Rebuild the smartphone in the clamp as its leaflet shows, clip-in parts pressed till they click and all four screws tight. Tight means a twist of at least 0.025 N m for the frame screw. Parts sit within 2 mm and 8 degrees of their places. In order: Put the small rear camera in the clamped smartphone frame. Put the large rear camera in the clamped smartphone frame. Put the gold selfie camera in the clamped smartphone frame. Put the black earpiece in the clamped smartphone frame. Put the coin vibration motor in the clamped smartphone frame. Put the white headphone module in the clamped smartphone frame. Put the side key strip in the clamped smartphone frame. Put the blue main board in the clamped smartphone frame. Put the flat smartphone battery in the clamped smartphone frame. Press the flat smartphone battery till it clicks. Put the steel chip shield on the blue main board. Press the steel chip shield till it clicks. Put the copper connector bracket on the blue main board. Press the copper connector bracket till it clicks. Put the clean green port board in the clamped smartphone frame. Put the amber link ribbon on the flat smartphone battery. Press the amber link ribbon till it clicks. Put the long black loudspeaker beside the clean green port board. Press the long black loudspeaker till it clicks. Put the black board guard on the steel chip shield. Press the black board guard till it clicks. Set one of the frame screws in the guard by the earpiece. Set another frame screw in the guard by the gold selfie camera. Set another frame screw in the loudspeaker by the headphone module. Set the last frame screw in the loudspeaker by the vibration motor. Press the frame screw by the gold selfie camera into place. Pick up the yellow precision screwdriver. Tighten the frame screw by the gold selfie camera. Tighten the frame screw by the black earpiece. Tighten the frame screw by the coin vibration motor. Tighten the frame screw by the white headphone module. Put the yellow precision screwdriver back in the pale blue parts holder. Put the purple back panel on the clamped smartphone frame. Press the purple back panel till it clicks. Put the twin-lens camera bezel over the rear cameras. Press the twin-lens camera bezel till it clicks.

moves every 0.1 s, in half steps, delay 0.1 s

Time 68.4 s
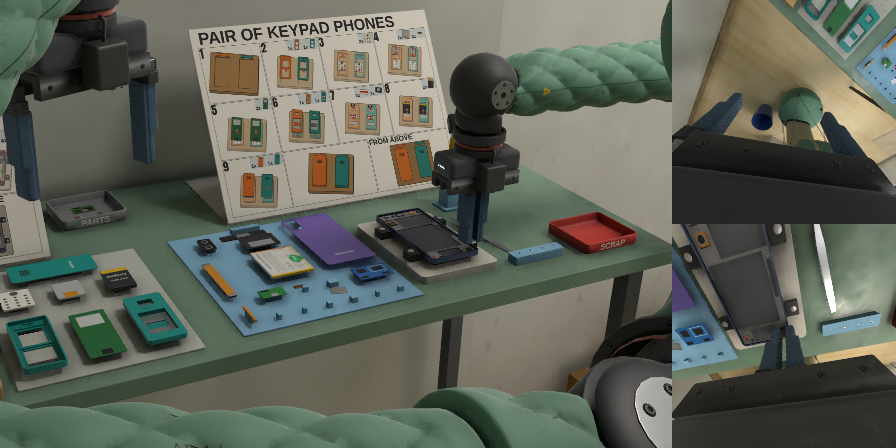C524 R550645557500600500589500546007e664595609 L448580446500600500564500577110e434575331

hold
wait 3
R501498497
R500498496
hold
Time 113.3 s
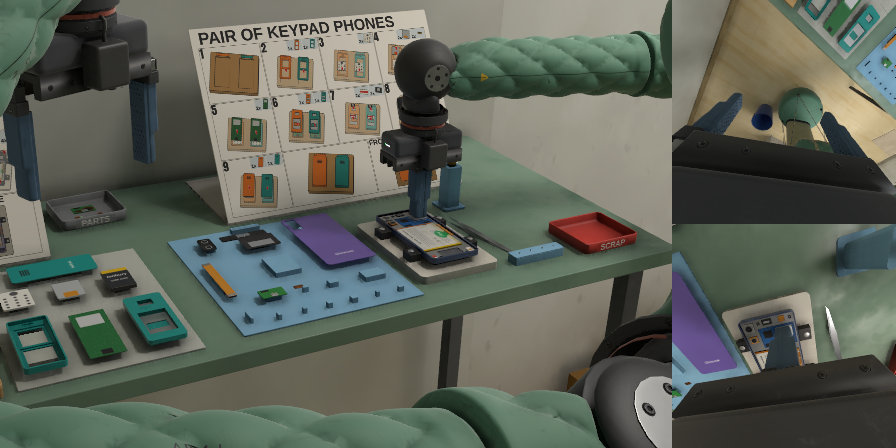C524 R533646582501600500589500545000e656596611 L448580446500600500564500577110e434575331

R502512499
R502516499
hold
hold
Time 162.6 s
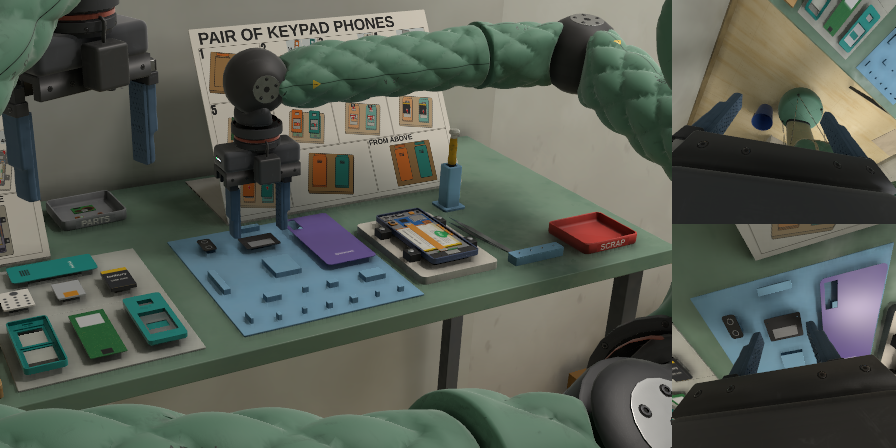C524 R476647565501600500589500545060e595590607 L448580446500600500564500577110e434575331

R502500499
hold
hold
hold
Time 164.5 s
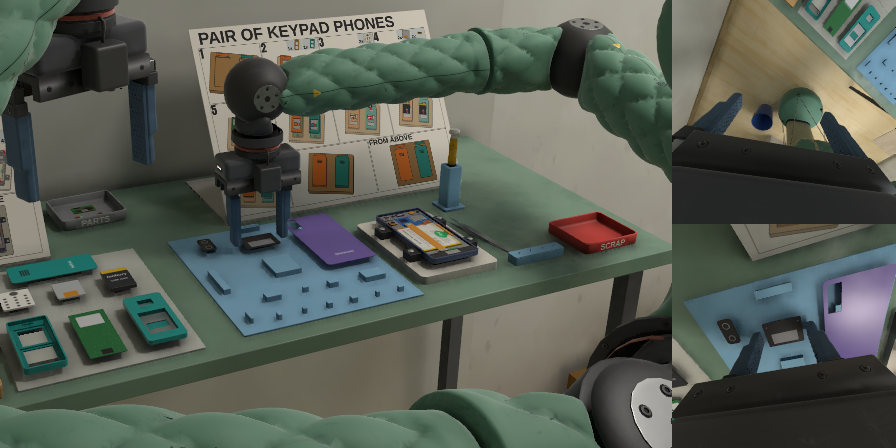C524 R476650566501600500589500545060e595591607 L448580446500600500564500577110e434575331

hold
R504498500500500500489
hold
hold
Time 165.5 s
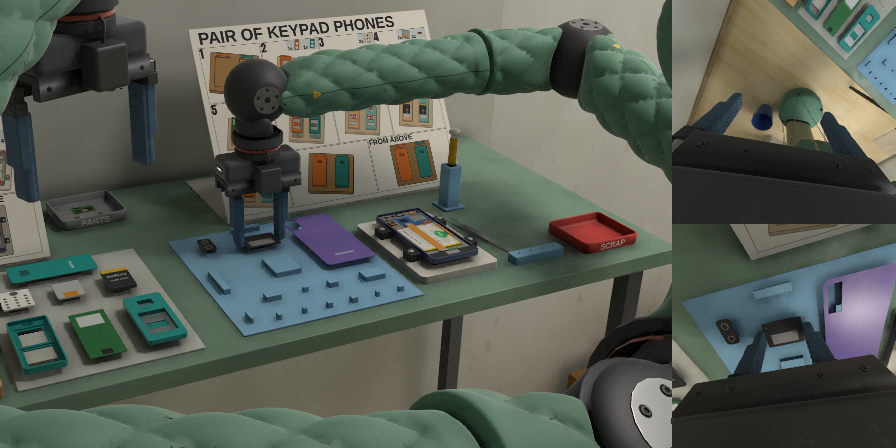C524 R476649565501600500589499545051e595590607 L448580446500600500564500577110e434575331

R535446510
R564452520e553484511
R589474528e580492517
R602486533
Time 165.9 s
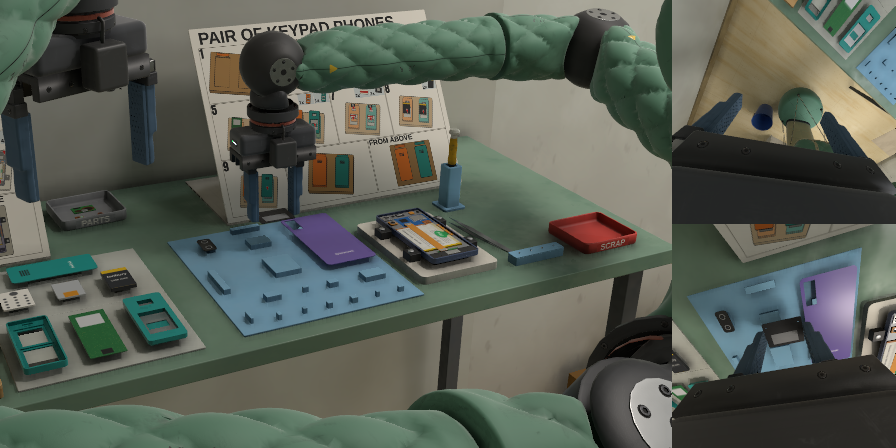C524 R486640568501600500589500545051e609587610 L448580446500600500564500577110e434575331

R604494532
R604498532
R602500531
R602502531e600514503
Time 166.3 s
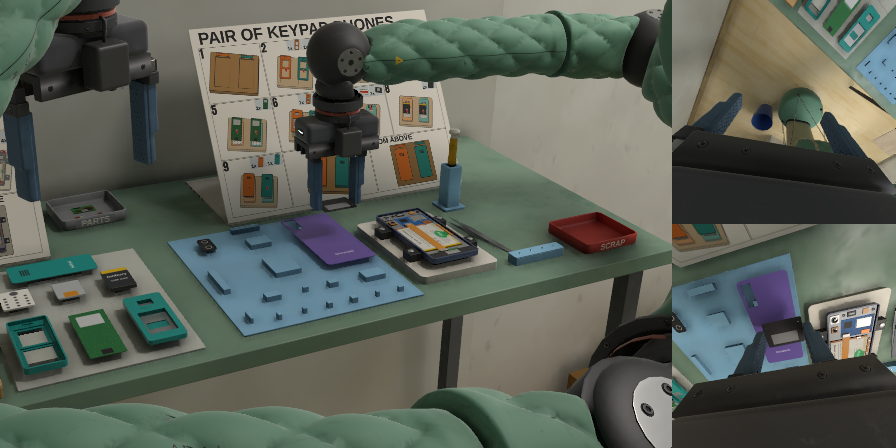C524 R508639575500600500589500545051e632590612 L448580446500600500564500577110e434575331

R596504529
R576506523
R556512517
R535516510
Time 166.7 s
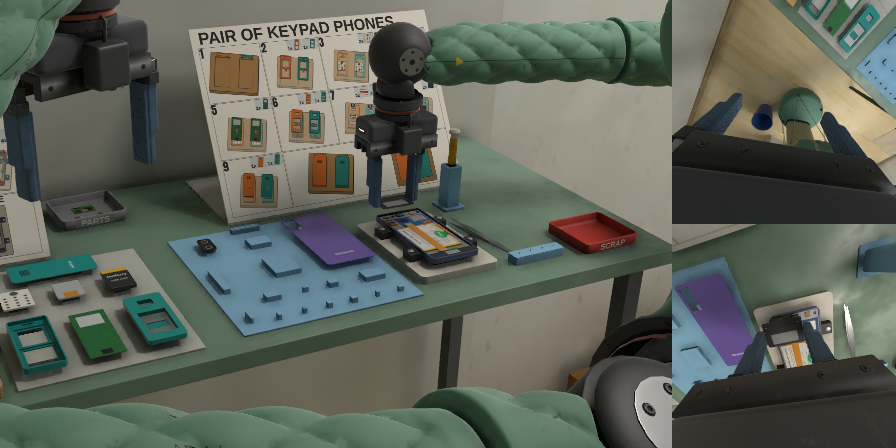C524 R528641581500600500589500545051e650593611 L449580446500600500564500577110e434575331

R520516506
R510512502
R504508498
R501502497
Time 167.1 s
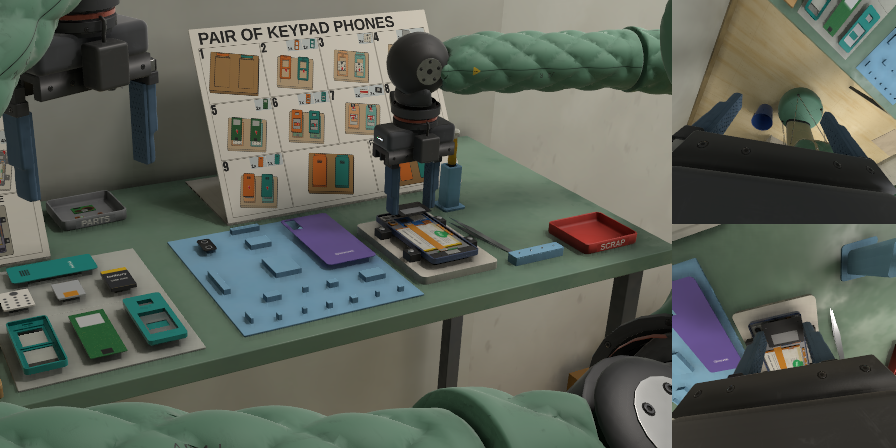C524 R531645582501600500589500545051e653594611 L448580446500600500564500577110e434575331

hold
R502498499
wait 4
R499496498
hold
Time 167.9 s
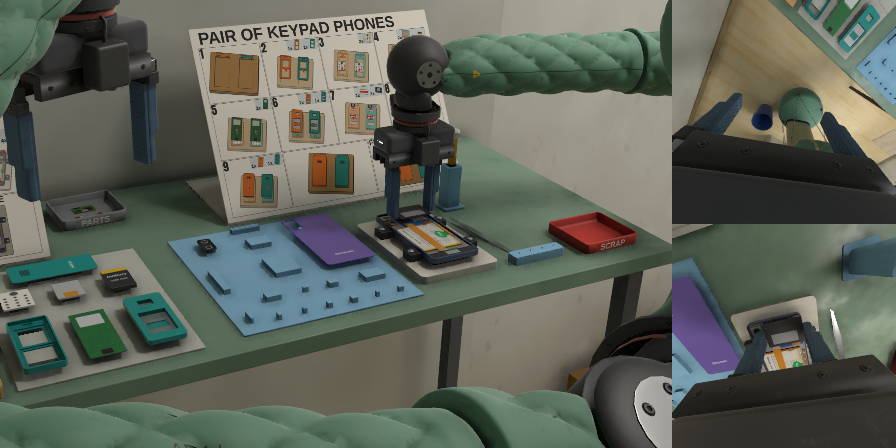C524 R531645582501600500589500545051e653595611 L449580446500600500564500577110e434575331

R501498497
hold
hold
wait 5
R502500499
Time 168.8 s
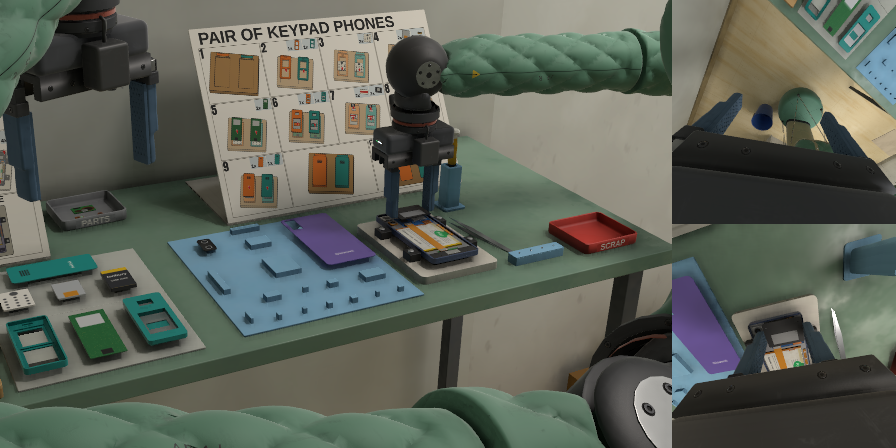C524 R531645582501600500589499545051e653595611 L448580446500600500564500577110e434575331

R502502499
R502504499
R502502499501500502504
hold
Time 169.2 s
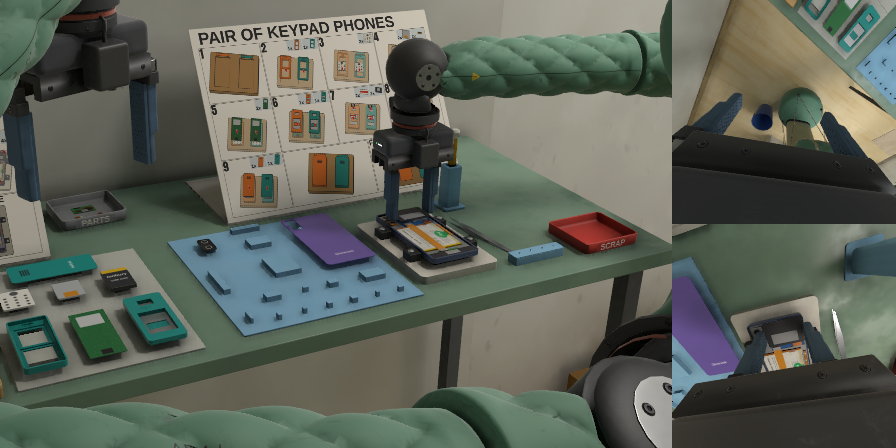C524 R531646582500600500589500545053e653595611 L448580446500600500564500577110e434575331

R502498499500500500500
hold
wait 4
R502494499
R501494497500500500460
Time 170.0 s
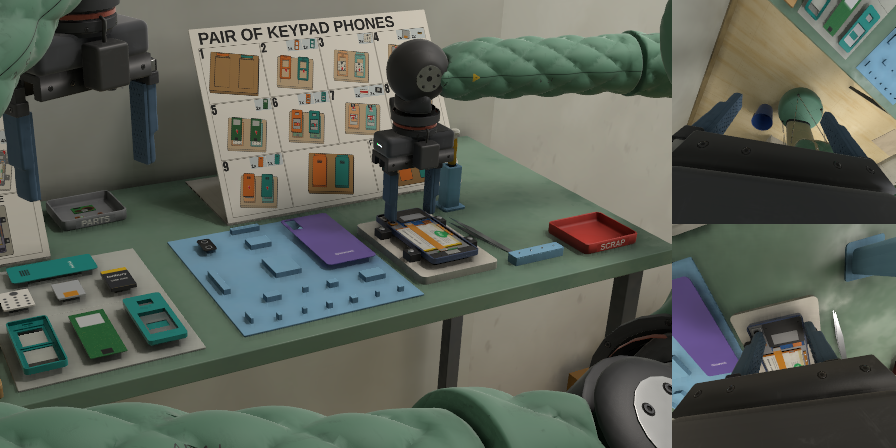C524 R531646582500600500589500545055e653595611 L449580446500600500564500577110e434575331

R501494497500500500460
R502496499500500500460
R502496499500500500464
R502498499
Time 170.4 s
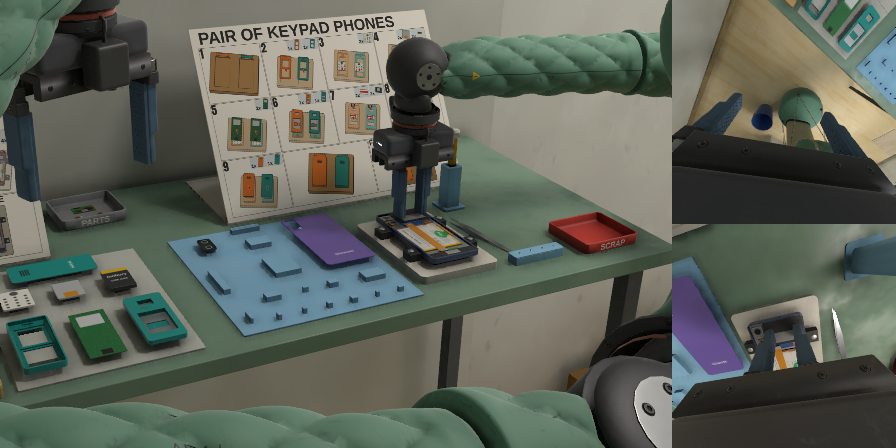C524 R531646582500600500589500545015e653595611 L448580446500600500564500577110e434575331

hold
hold
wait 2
R502504499
R502512499
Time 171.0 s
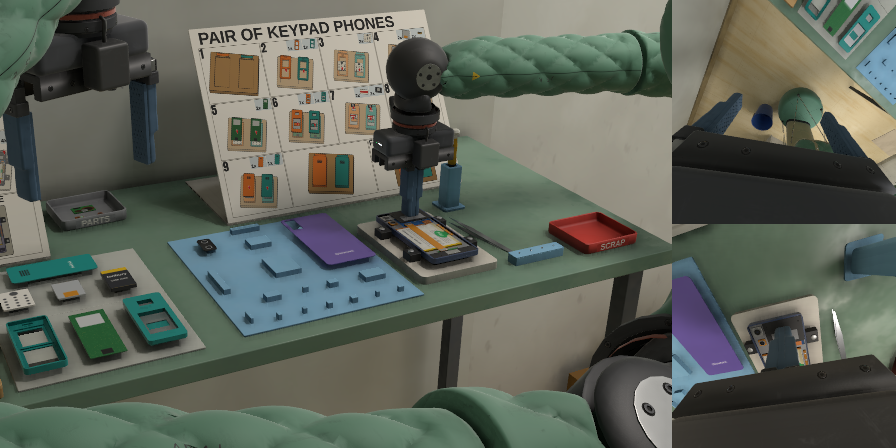C524 R531646582500600500589500545000e653595611 L448580446500600500564500577110e434575331

R502512499
R502516499
hold
hold
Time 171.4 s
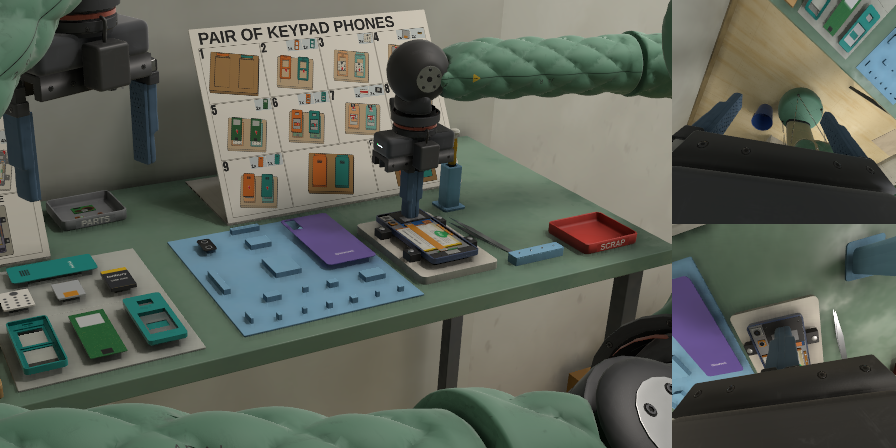C524 R531646582500600500589500545000e653595611 L449580446500600500564500577110e434575331

R502504499e489496500
R505492498500500500512
R519474494500510500500
R539458489500522500500
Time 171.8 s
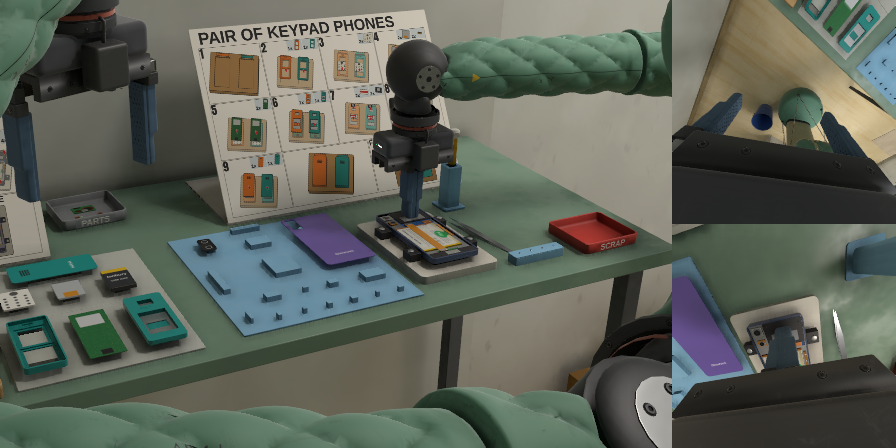C524 R531646582501600500590500544008e655594611 L448580446500600500564500577110e434575331

R554462484500538500500
R563478480500554500500
R568490480500560500500
R566496481500560500500e555504486
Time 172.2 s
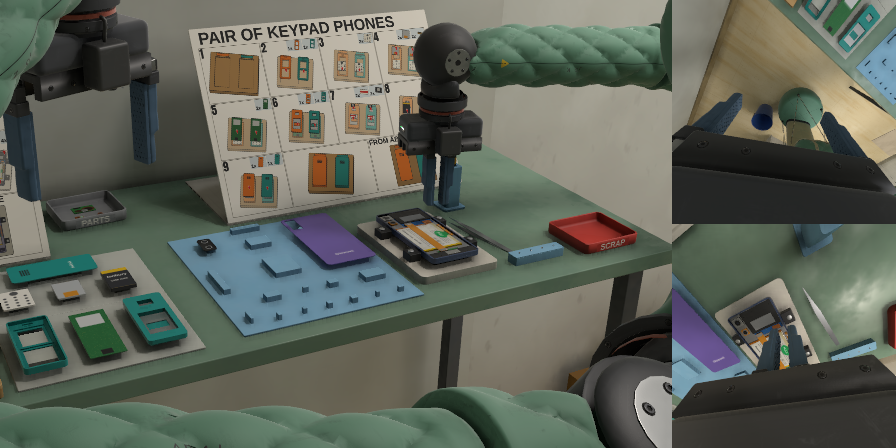C524 R545639578500600500600500507012e667594608 L449580446500600500564500577110e434575331

R566498481500562500500e556502484
R566496481500562500500
R566498481500560500500
R568498480500560500500
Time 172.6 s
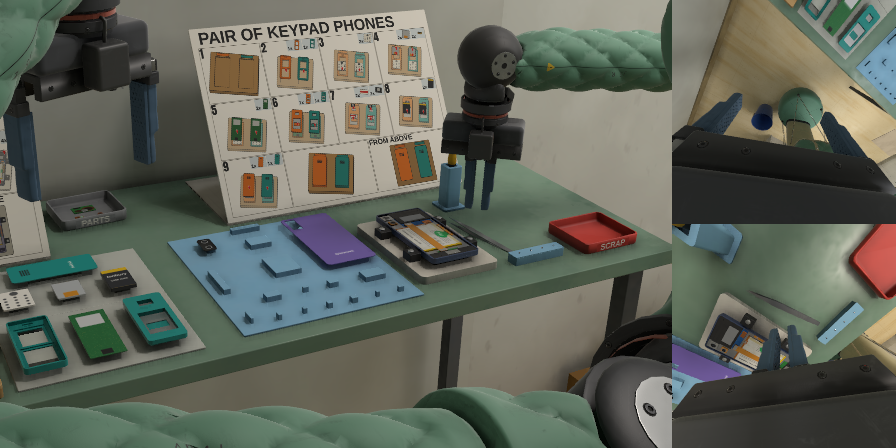C524 R558639574500600500594500466012e681596604 L449580446500600500564500577110e434575331

R567498479500562500500
R567498479498562501500
R565504479498560501500
R564512482499558498500
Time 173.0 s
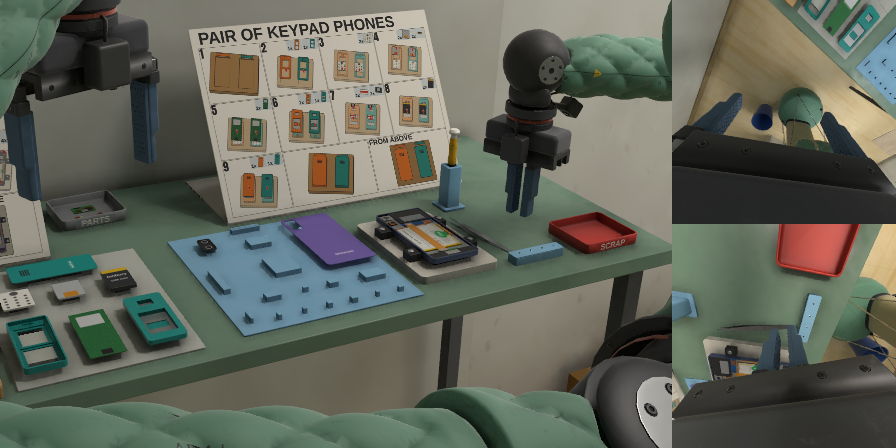C524 R572640570499600500569500427012e697601597 L449580446500600500564500577110e434575331

R554520484499544498500
R538526487500524500500
R520526491500510500500
R505522498
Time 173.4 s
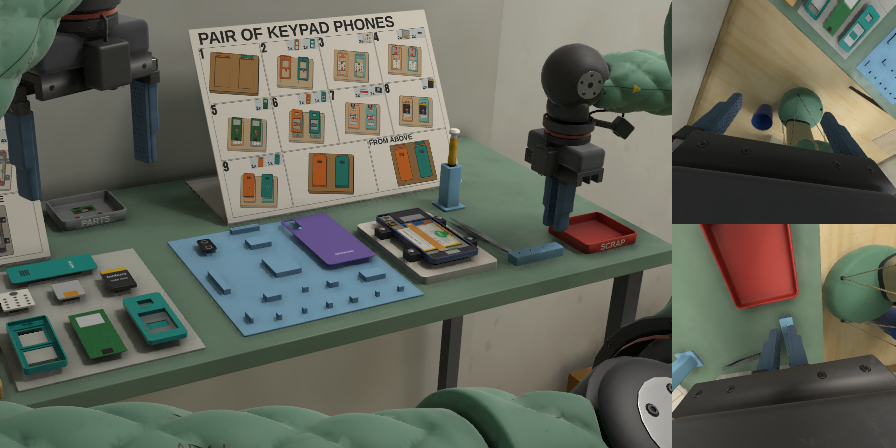C524 R583645567499600499545500411012e706605592 L449580446500600500564500577110e434575331

R499514498
R501508497
hold
hold
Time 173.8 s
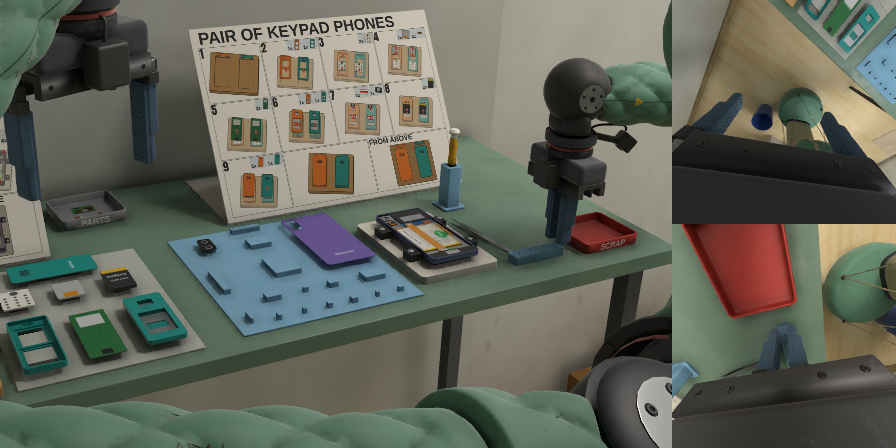C524 R583648567500600499545500411012e706605591 L449580446500600500564500577110e434575332

hold
hold
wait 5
R499502498
R499506498
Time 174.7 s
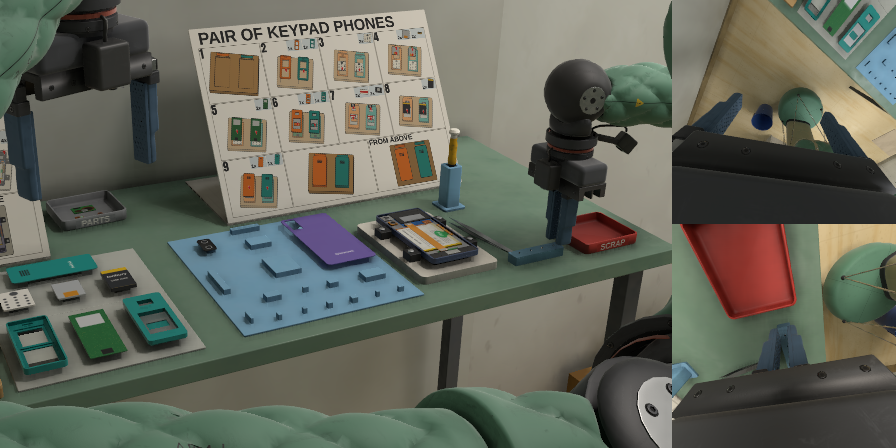C524 R583648567499600499546500411012e706605592 L449580446500600500564500577110e434575331

R501504497
R501502497
hold
hold
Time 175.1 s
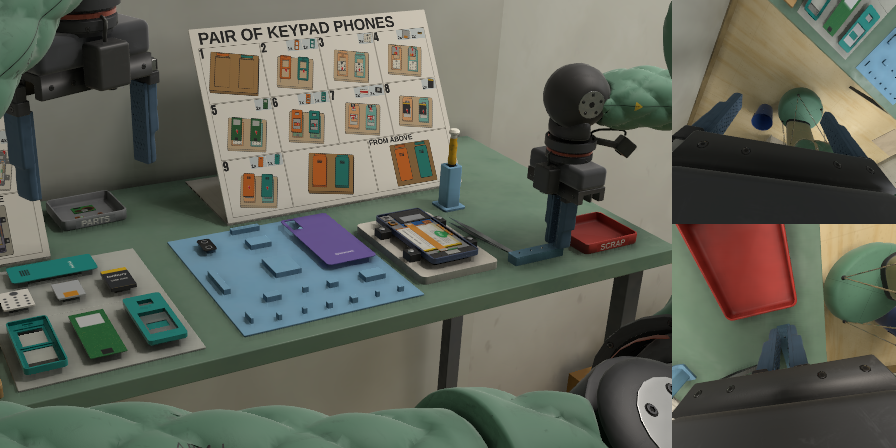C524 R583650567499600499546500411012e706606592 L449580446500600500564500577110e434575332

R501498497500502500494
hold
hold
hold
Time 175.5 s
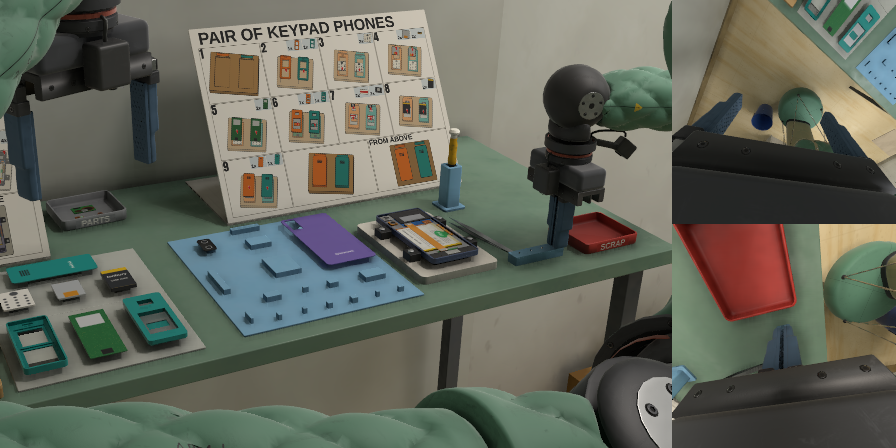C524 R583650567500600499545500411002e706606592 L449580446500600500564500577110e434575332

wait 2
R499486498
R497474499502498499500
R486460502502492499500
R470452507501484497500e455472527
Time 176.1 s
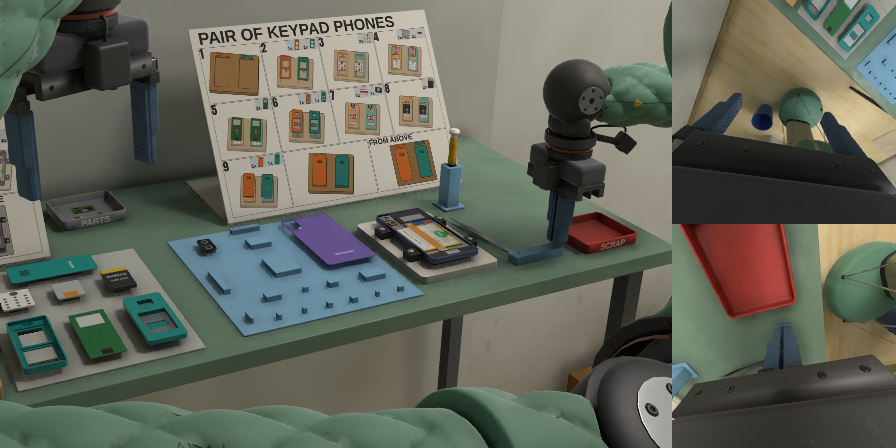C524 R582646567500600500546500411002e704604593 L449580446500600500564500577110e434575331

R450462511501466497500
R435476516503450497500
R429488517503442497500
R431494518505440496500
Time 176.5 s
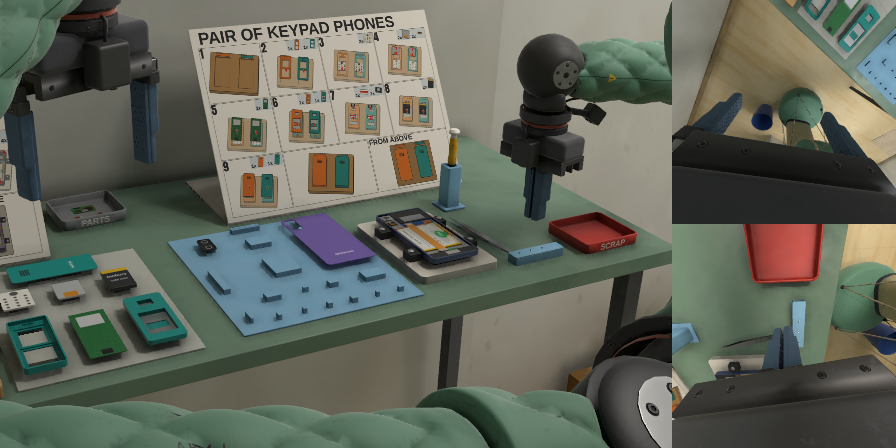C524 R568640571502600502574500433002e688598601 L448580446500600500564500577110e434575332

R431496518505440498500
R431496518505440498500e420478527
R429496519506438499500
R429496519504440500500
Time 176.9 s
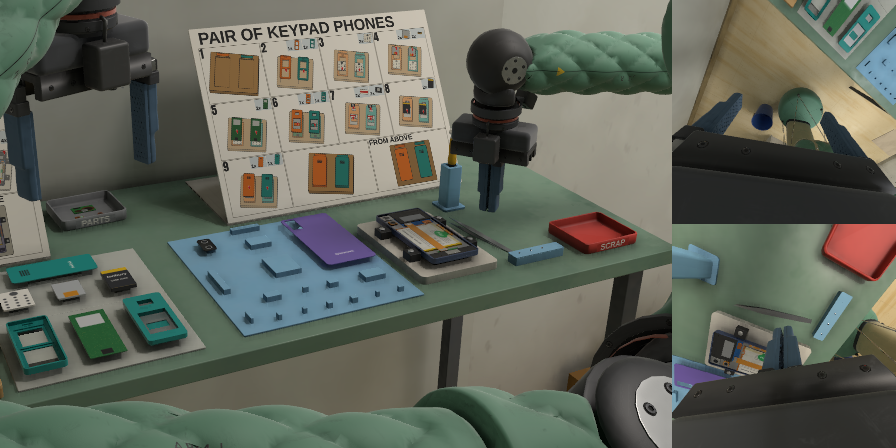C524 R552639576502600507596499474002e672594607 L449580446500600500564500577110e434575331

R430498516504440500500
R429500517507440501500
R428500519507440501500e434494514
R429502519505442502500e437494511
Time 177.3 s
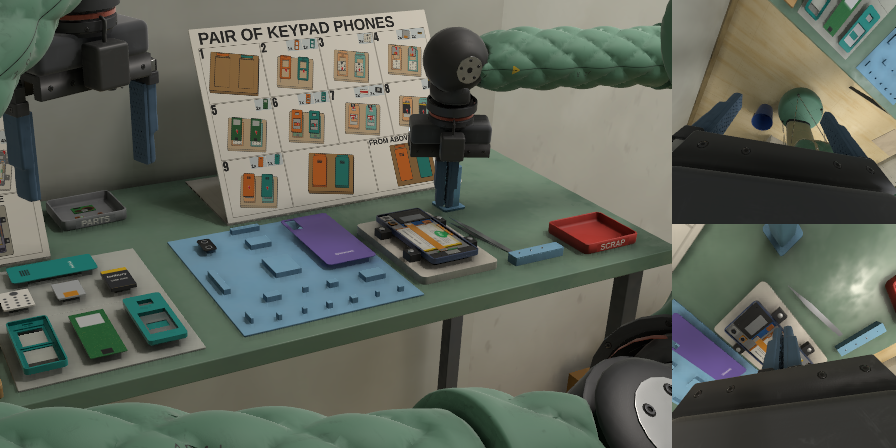C524 R536640580499599511598499519002e658592610 L448580446500600500564500577110e434575331

R439508514503452503500e447498509
R451512513503466503500e457500506
R467514510503482501500e468506506
R483514506501492502500e477510504
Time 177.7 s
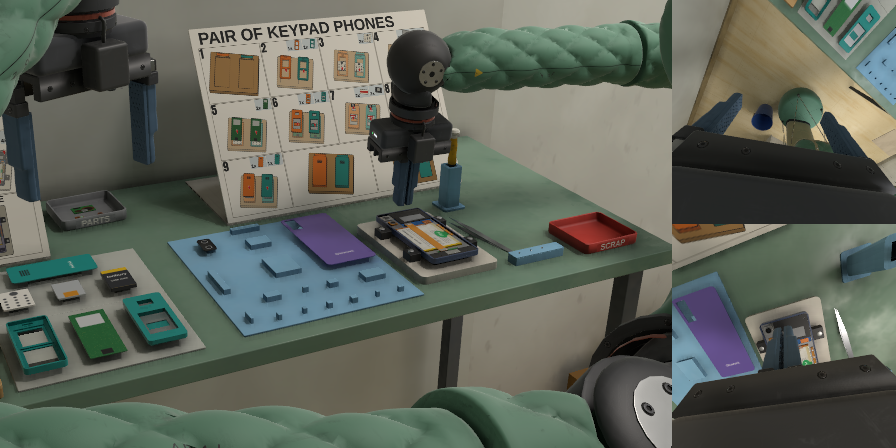C524 R525642583495599512590500544002e649592611 L448580446500600500564500577110e434575331

R495512502
R501508502
hold
hold
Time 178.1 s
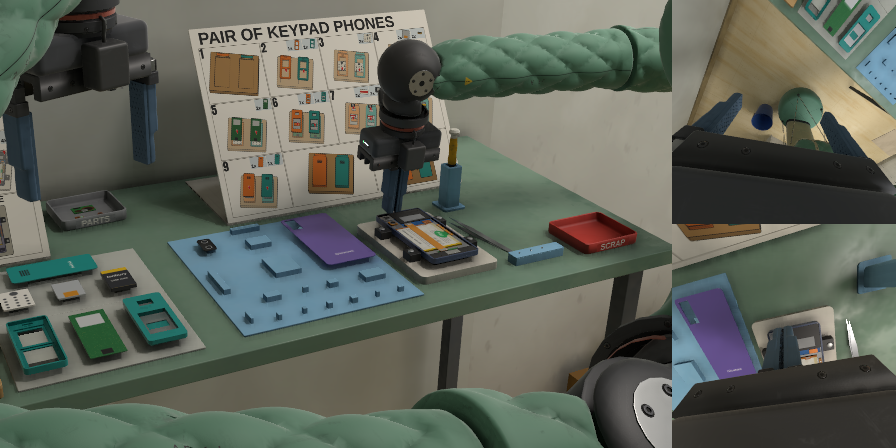C524 R524645584494599512589500546002e649593612 L448580446500600500564500577110e434575331

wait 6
R502500499
R500502500
hold
R501500497
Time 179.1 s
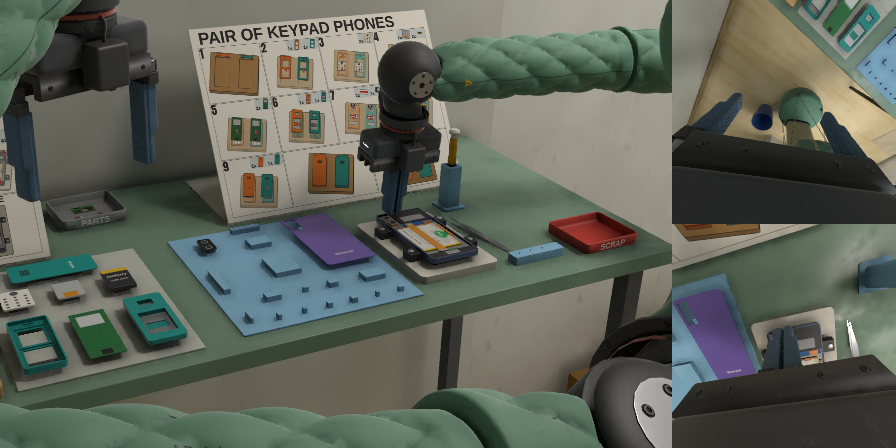C524 R523646584494599512589500546002e648593612 L448580446500600500564500577110e434575331

hold
R502498499
R503498501
R504498500
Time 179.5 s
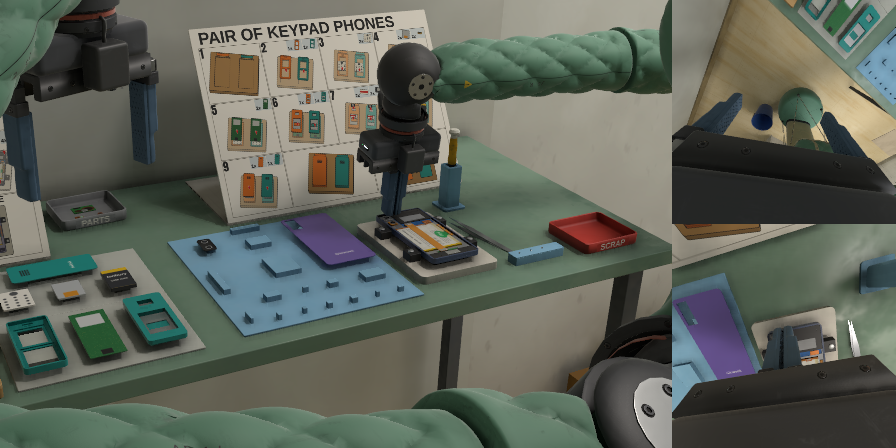C524 R523646584494599512589500546002e648593612 L448580446500600500564500577110e434575331

hold
hold
R499498498
hold
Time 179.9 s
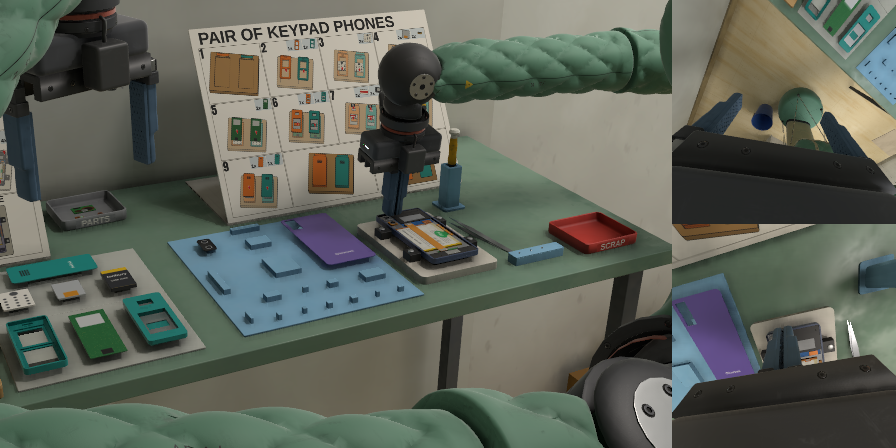C524 R524646584494599512589500546002e649593612 L449580446500600500564500577110e434575331

hold
R503496501500504500500
R504496500500524500500
R504498500500548500500
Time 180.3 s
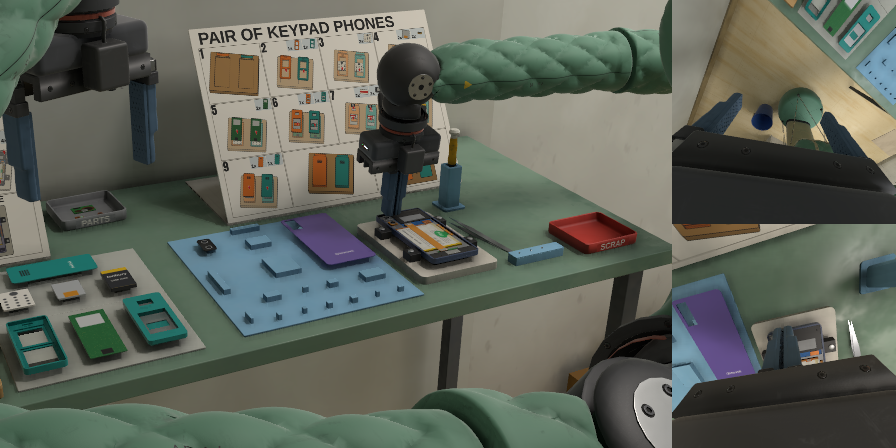C524 R524646584494599512591500542002e648593612 L448580446500600500564500577110e434575331

R504498500500572500500e472494502
R506498499500592500500
R507496497500598500500e472492502
R507498497500598500500e474490501
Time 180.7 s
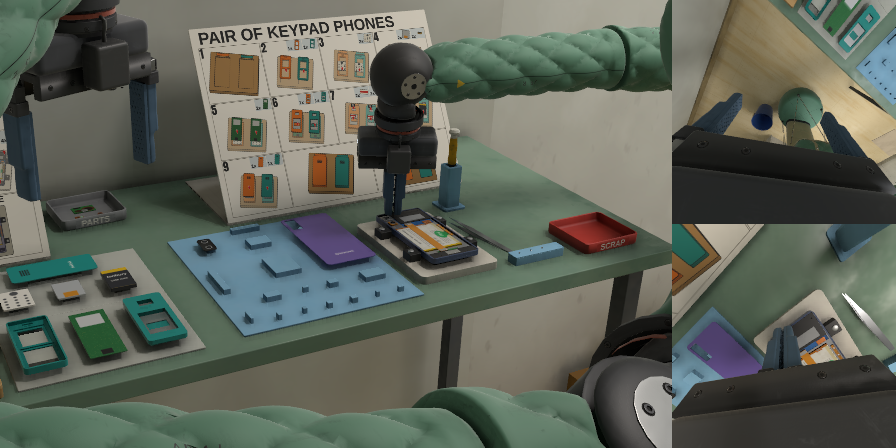C524 R525646584502599513599500485002e644592612 L448580446500600500564500577110e434575331

R505496498500602500500
R505496498502600499500
R505498496502582499500
R504498498500560500500
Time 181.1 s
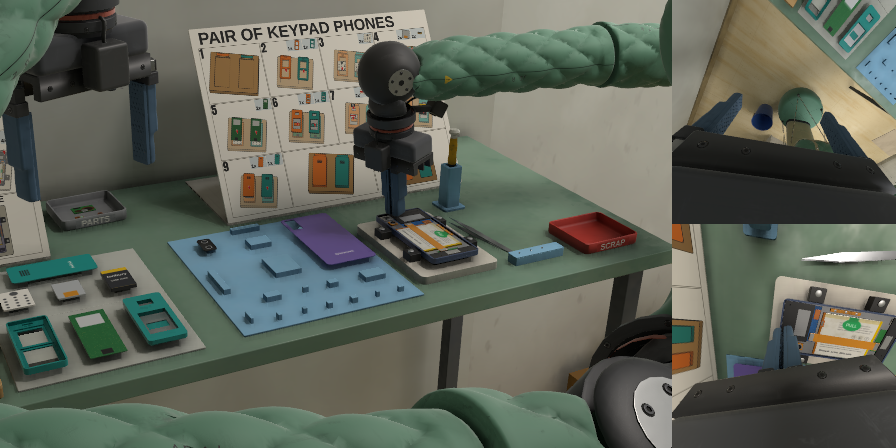C524 R525646583512599508558500418002e641591612 L448580446500600500564500577110e434575331

R504498498501532502500
hold
hold
hold
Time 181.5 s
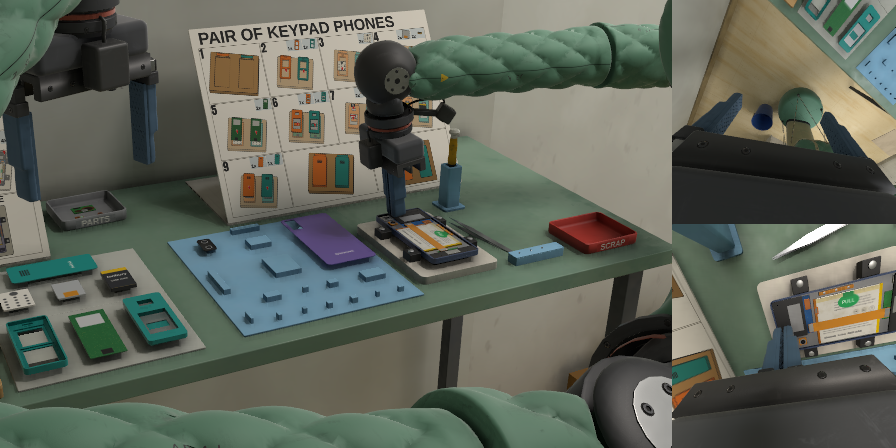C524 R526646583512599506545500411002e641591612 L449580446500600500564500577110e434575331

hold
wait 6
R502498499500500500524
hold
hold
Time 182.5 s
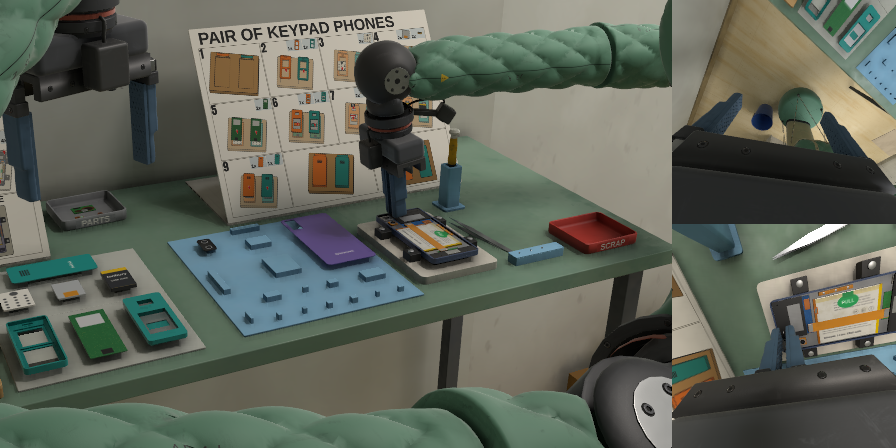C524 R526646583512599506546500411026e641591612 L449580446500600500564500577110e434575331

hold
R502496499
R502490499
R502486499e491492500
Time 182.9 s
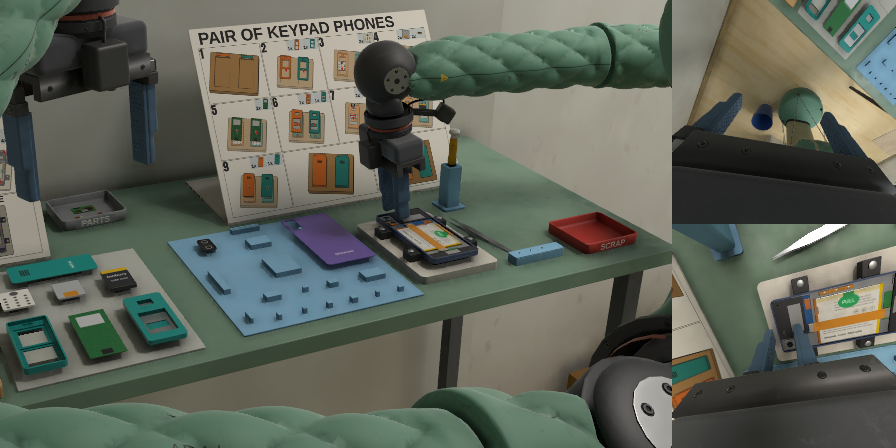C524 R526645583512599506546500411026e641591612 L448580446500600500564500577110e434575331

R502488499
hold
hold
hold
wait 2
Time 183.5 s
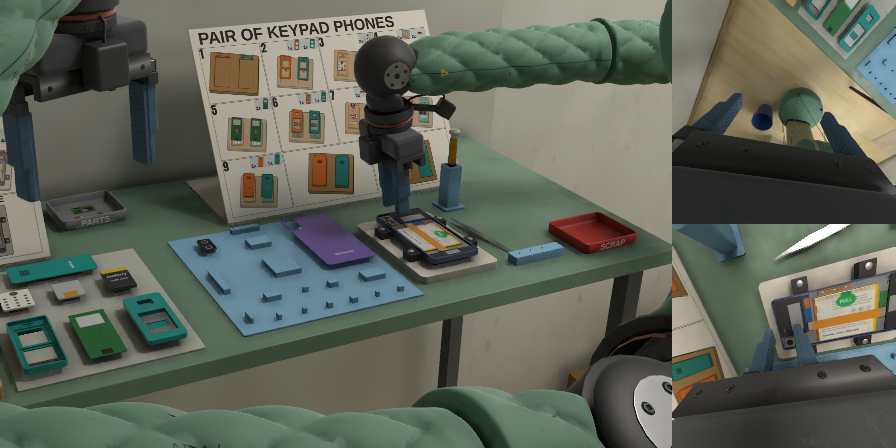C524 R526644583512599506546500411026e641590612 L448580446500600500564500577110e434575331

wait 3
R502490499
R506480499499500498500
R522480505505500491500
R541486512510500483500
R558496516516500471500e485478496
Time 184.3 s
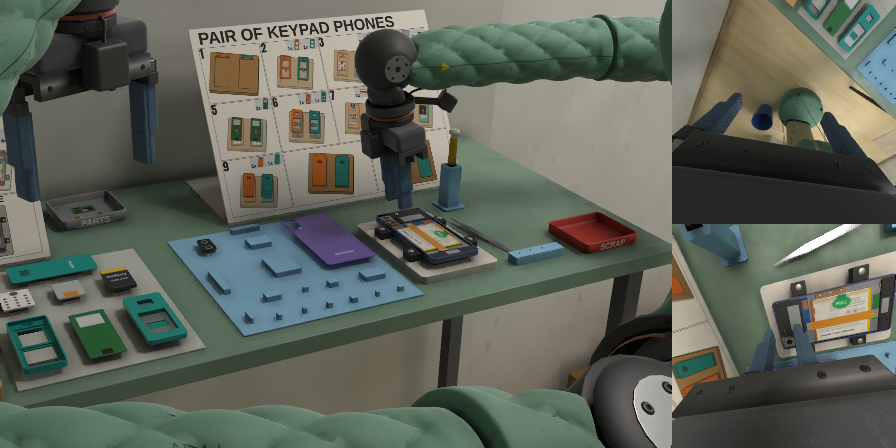C524 R529641584517598509546500411026e642588612 L448580446500600500564500577110e434575331

R565506519521500460500e475454494
R570510519524500456500e468434488
R565510519522502457500e466432487
R553514516518502466500e466442487
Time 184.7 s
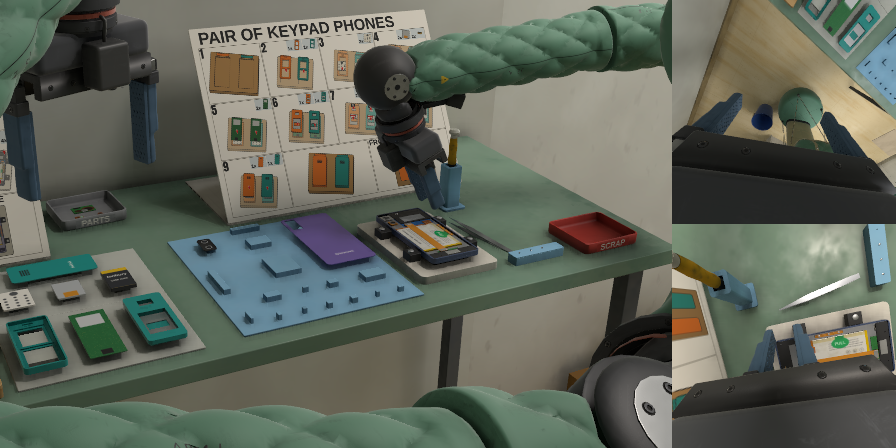C524 R543643588544587523546500411026e638576609 L448580446500600500564500577110e434575331

R535518510513500475500e465456490
R520520504509500485500e466474493
R509518500e476482495
R504512500e484492498
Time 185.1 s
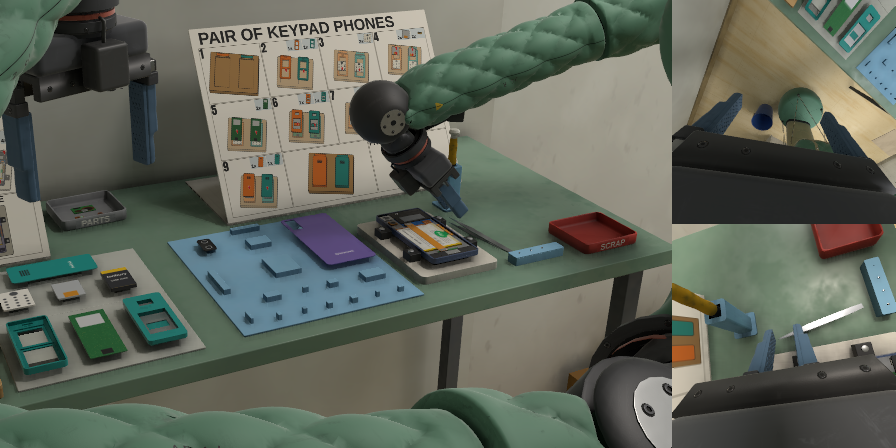C524 R549648590557577529545500411026e634568607 L448580446500600500564500577110e434575331

R503506501
hold
R502500499
hold
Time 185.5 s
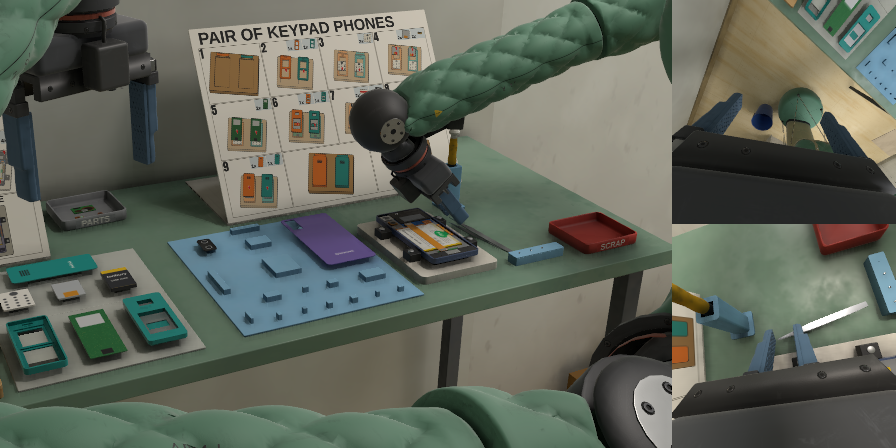C524 R549649590557577529545500411026e634568607 L448580446500600500564500577110e434575331

hold
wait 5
R502486499
R502476499499496503500
R493468499492484512500
